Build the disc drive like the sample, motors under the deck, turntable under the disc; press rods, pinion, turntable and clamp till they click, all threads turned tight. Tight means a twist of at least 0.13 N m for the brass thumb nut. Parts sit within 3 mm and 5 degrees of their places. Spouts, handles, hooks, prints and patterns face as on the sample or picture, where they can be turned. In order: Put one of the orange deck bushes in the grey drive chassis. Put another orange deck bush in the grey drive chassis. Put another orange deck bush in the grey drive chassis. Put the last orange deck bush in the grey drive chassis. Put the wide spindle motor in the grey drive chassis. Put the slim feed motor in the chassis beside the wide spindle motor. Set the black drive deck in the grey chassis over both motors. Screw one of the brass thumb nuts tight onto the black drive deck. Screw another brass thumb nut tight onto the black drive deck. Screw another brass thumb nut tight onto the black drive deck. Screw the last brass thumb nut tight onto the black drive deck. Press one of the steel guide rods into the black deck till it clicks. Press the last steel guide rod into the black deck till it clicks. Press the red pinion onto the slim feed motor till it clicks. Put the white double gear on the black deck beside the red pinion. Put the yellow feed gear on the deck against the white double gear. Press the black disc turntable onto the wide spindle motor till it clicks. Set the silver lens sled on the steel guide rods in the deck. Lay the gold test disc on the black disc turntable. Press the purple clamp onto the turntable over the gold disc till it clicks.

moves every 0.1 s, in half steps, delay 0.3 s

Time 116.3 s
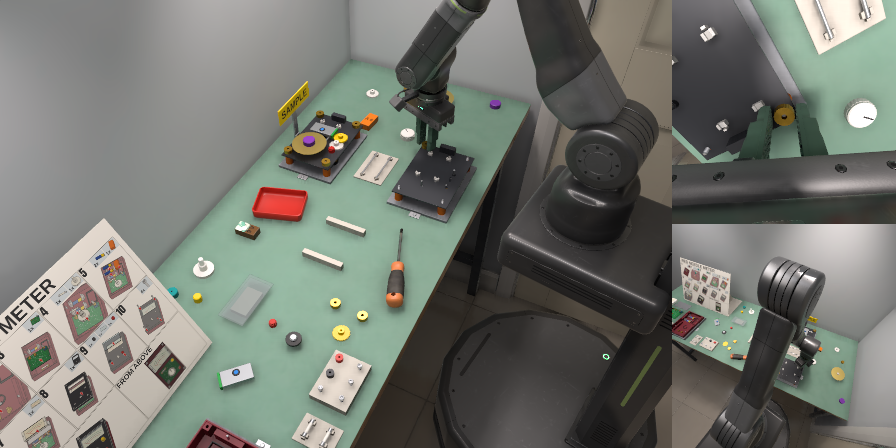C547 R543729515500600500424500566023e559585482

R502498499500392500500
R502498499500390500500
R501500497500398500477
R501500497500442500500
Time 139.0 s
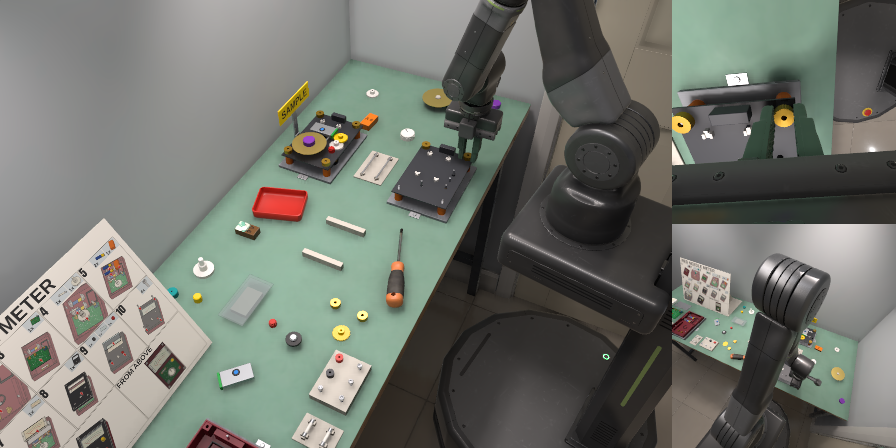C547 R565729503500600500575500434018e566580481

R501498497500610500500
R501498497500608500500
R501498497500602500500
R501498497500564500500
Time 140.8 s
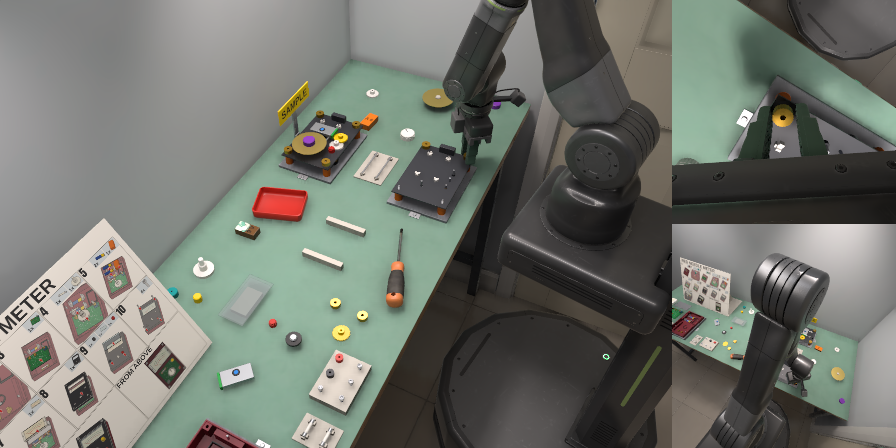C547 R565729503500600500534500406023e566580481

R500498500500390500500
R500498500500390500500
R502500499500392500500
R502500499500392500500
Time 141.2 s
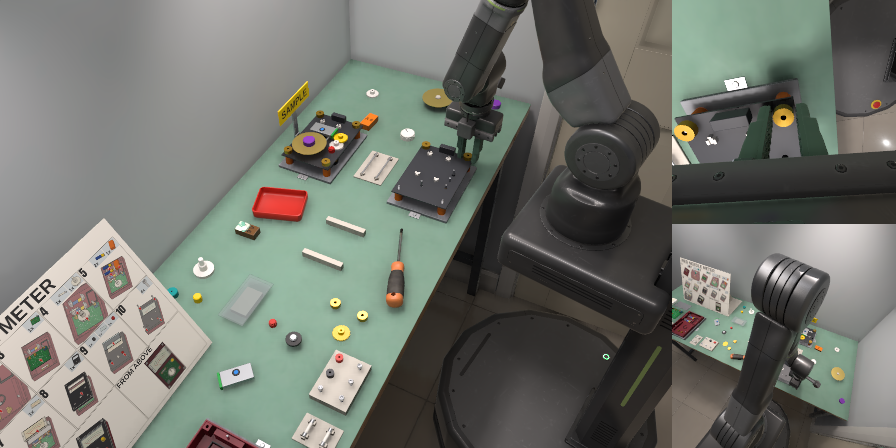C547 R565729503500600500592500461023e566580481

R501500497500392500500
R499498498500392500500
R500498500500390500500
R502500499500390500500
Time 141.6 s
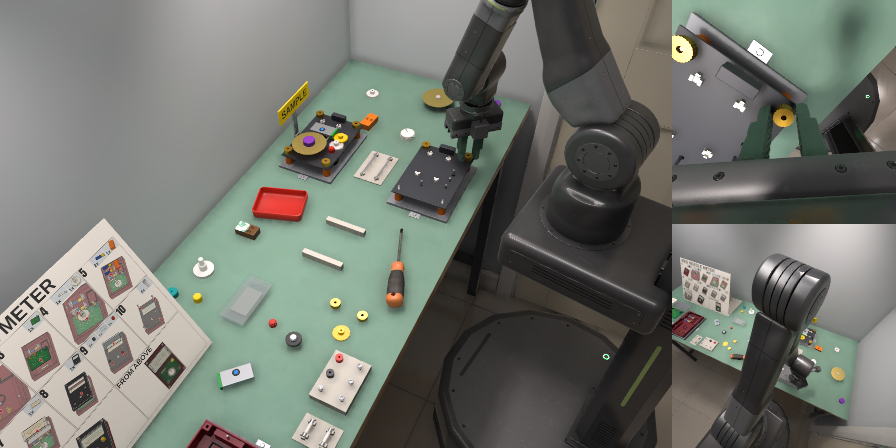C547 R565729503500600500591500541023e566580481

R502500499500392500500
R502500499502392499500
R502498499502390499500
R501498497500390500500
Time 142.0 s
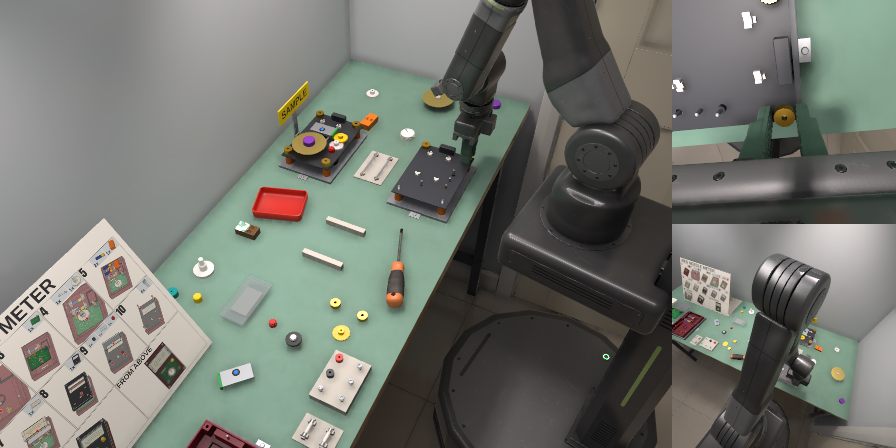C547 R565729503500600500531501595023e566580481

R500498500500392500500
R500500500500392500500
R500500500500390500500
R502500499500390500500
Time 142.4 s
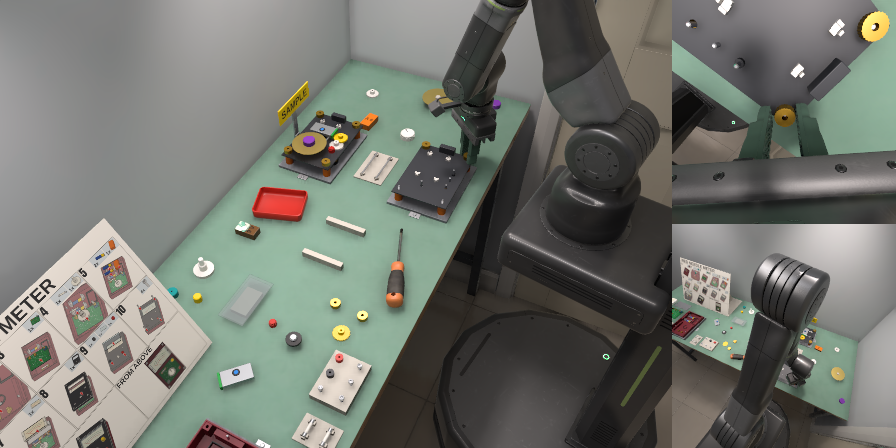C547 R565729503500600500451500587023e566580481

R502498499500392500500
R501498497500392500500
R499500498500392500500
R502500499500392500500
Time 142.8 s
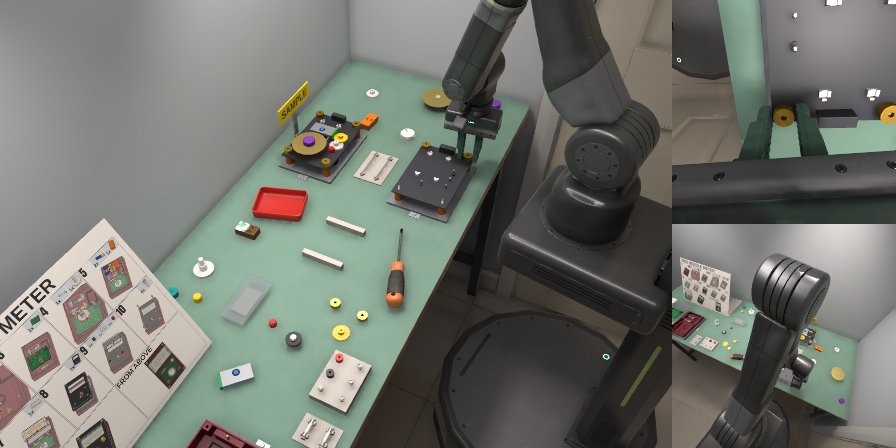C547 R565729503500600500403500523023e566580481

R502500499500400500490
R502498499500442500500
R500498500500494500500
R500498500501550502500
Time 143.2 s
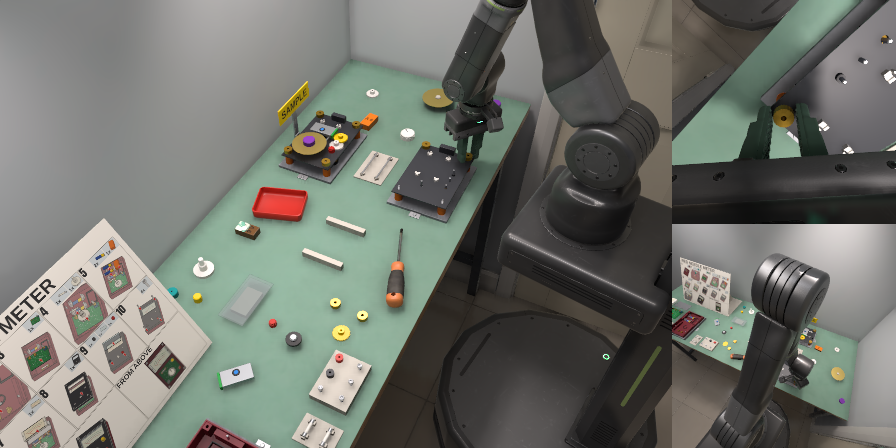C547 R565729503500600500416500446023e566580481

R500498500501590502500
R500498500500606500494
R500498500500610500500
R500498500500610500500
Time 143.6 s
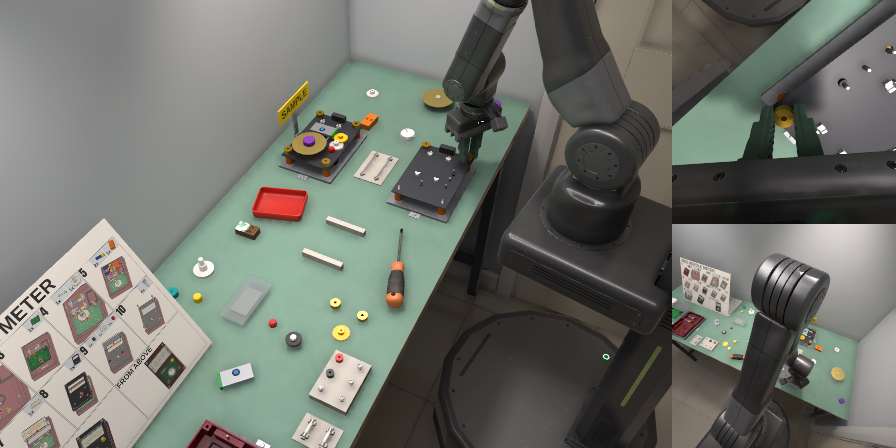C547 R565729503500600500404500472018e566580481

R500498500500608500500
R502498499500608500500
R502498499500610500500
R502498499500610500500
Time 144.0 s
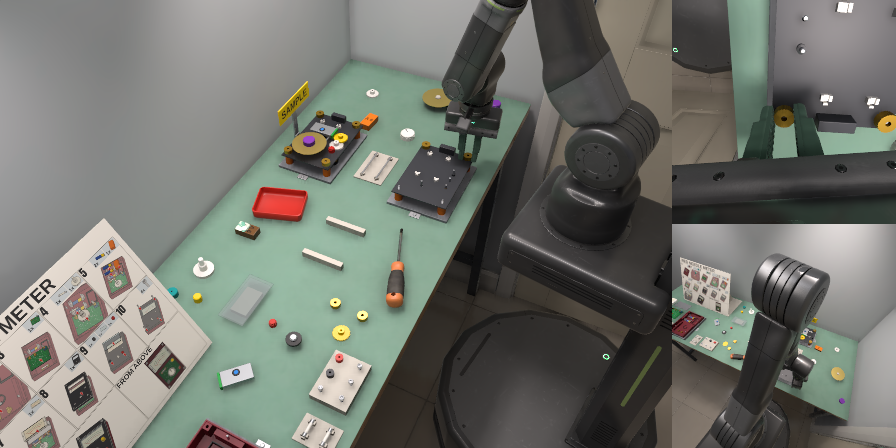C547 R565729503500600500415500552018e566580481

R502498499500608500500
R502498499500608500500
R502498499500610500500
R502498499500610500500
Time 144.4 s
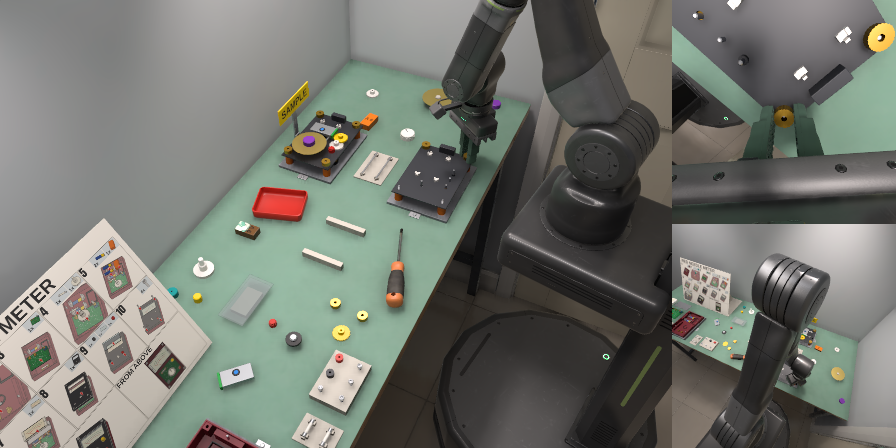C547 R565729503500600500481500598018e566580481

R502498499500610500500
R501498497500608500500
R501498497500608500500
R501498497500610500500
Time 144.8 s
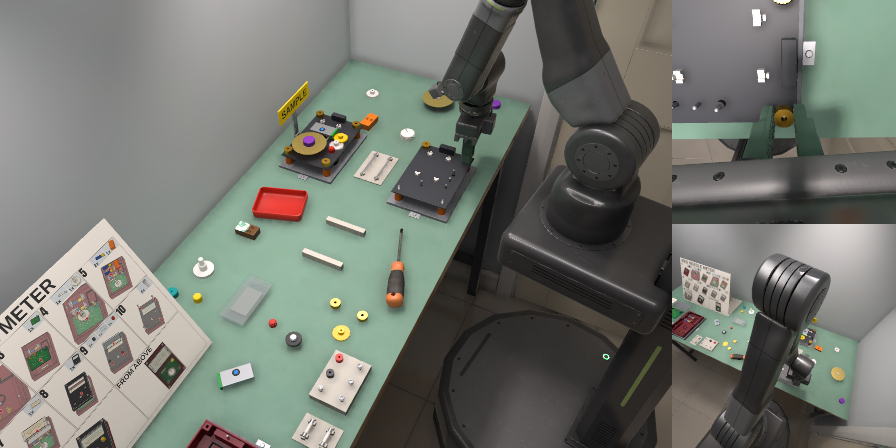C547 R565729503500600500559500580018e566580481

R501498497500610500500
R501498497500608500500
R501498497500608500500
R501498497500610500500
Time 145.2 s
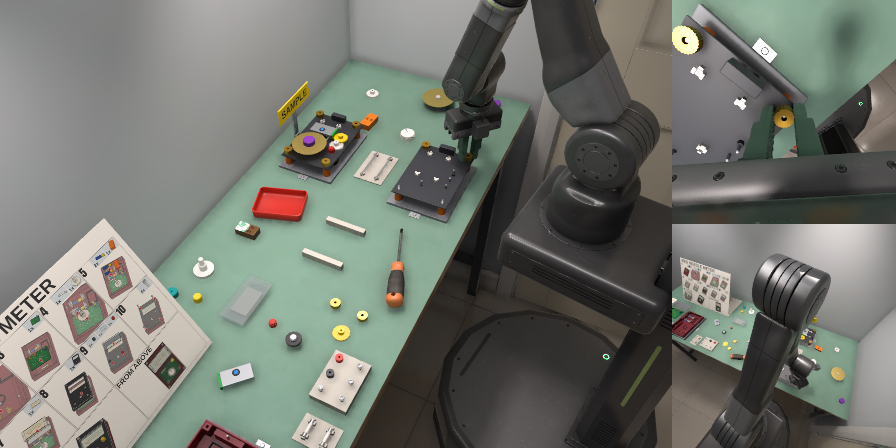C547 R565729503500600500599500511018e566580481

R501498497500610500500
R501498497500610500500
R501498497500608500500
R499498498500608500500
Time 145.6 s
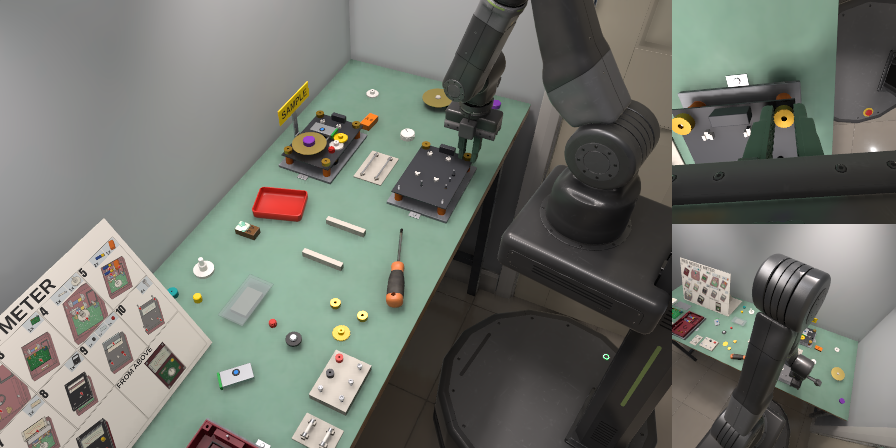C547 R566729503500600500575500434018e566581481

R499498498500610500500
R499498498500610500500
R499498498500602500500
R499498498501562502500
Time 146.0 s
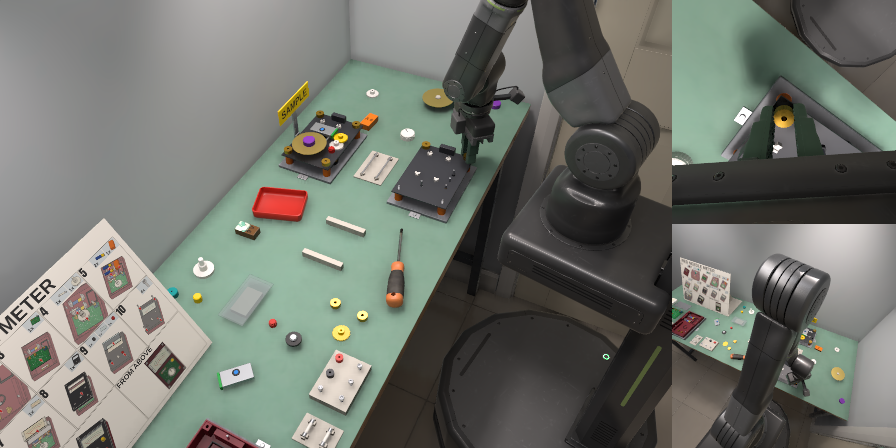C547 R566729503500600500502500400018e566581481

R499498498501522502500
hold
hold
R499498498500494500510
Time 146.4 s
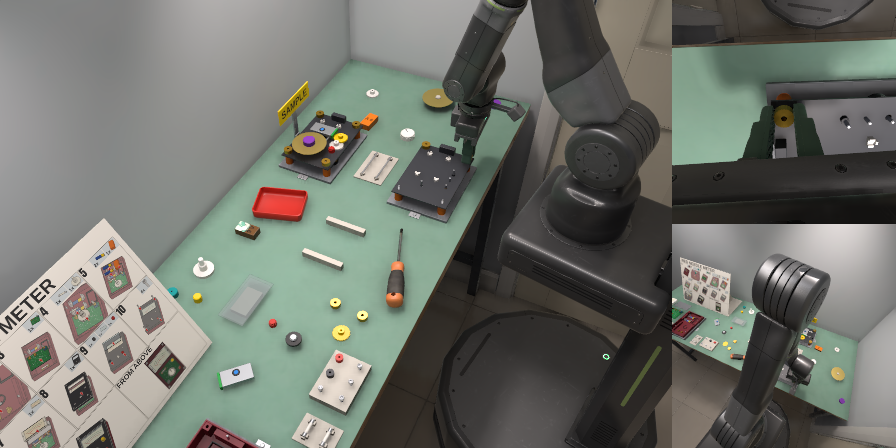C547 R566729503500600500455500411018e566581481

R499498498500482500505
R499498498500446500500
R499498498500408500500
R500500500500392500500
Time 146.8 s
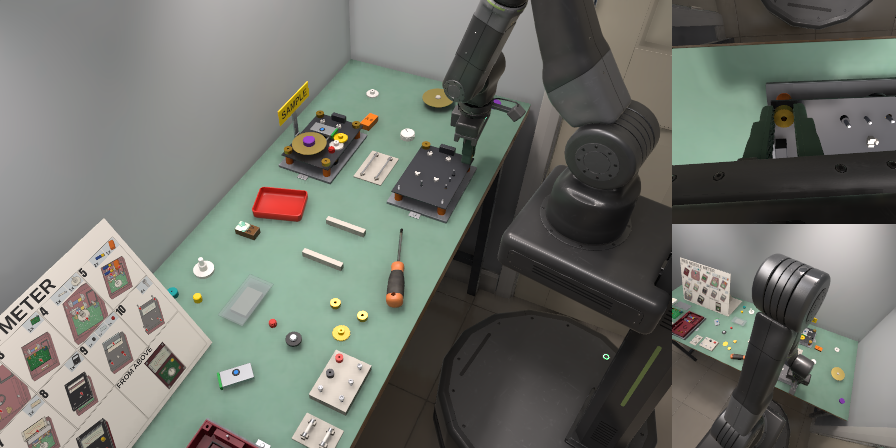C547 R566729503500600500460500409018e566581481

R502500499500390500500
R502500499500392500500
R502498499500392500500
R502498499500390500500
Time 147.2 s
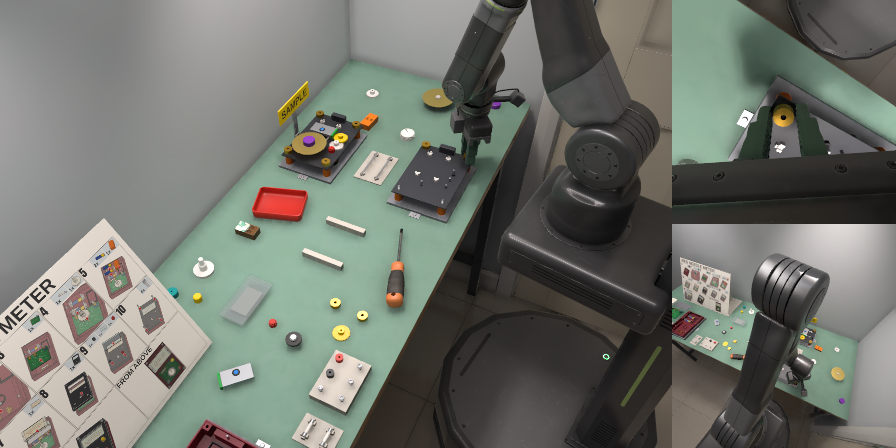C547 R565729503500600500533500406023e566581481

R502500499500390500500
R499500498500392500500
R499498498500392500500
R502498499500392500500
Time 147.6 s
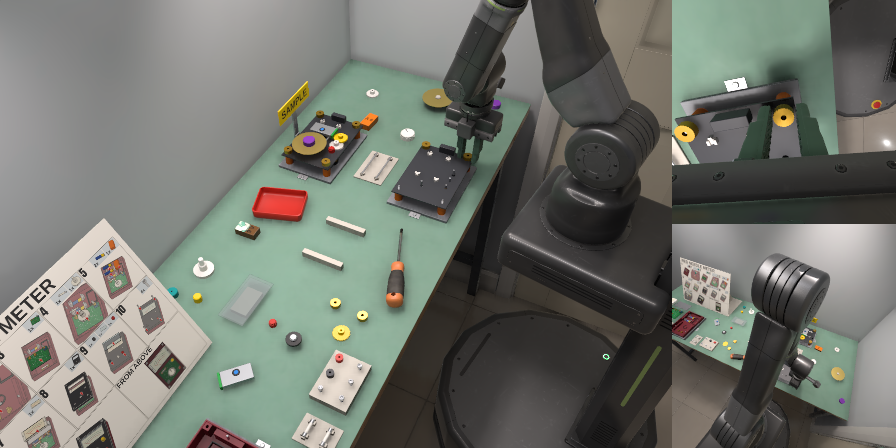C547 R565729503500600500592500461023e566581481

R502500499500392500500
R500500500500390500500
R500500500500390500500
R502498499500392500500
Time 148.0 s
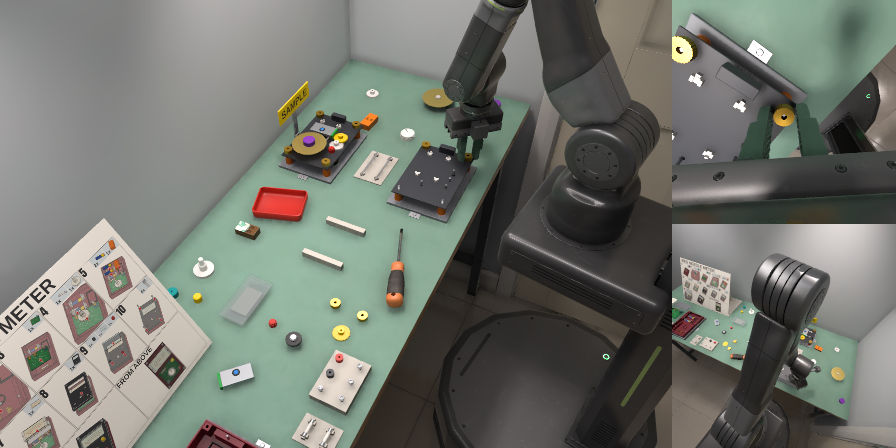C547 R565729503500600500592500540023e566580481

R502498499500392500500
R502500499502390499500
R502500499502390499500
R499498498500392500500
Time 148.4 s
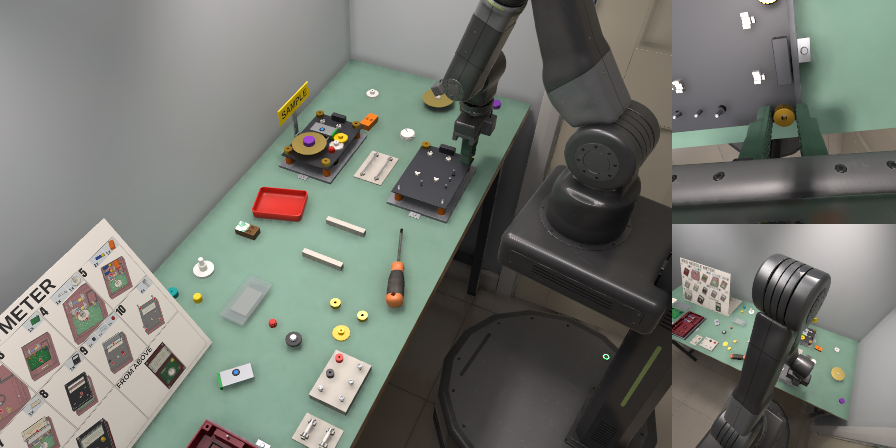C547 R565729503500600500532500595023e566580481

R499498498500392500500
R502500499500390500500
R502500499500390500500
R500500500500392500500
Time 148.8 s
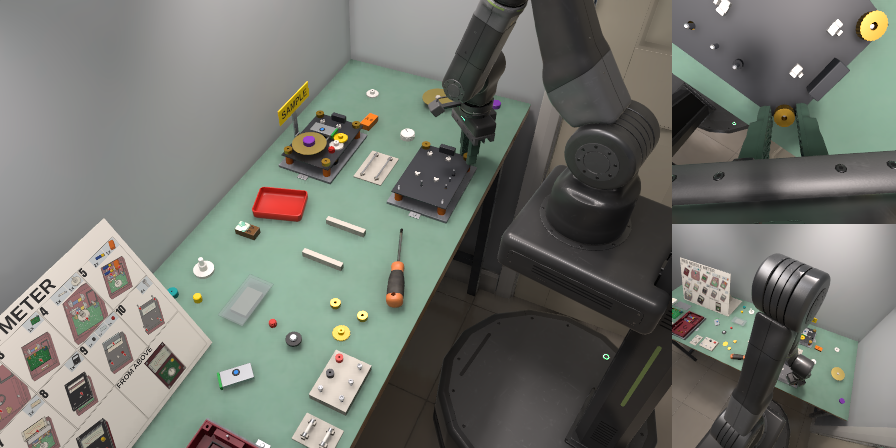C547 R565729503500600500452500588023e566580481

R500498500500392500500
R502498499500392500500
R501500497500390500500
R501500497500390500500
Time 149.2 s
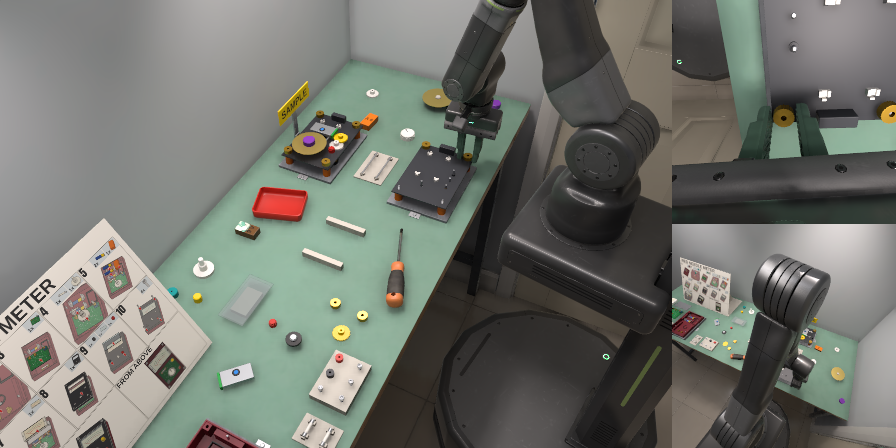C547 R565729503500600500403500524023e566581481

R502500499501400502490
R502498499501444502500
R500498500500496500500
R500500500500550500500
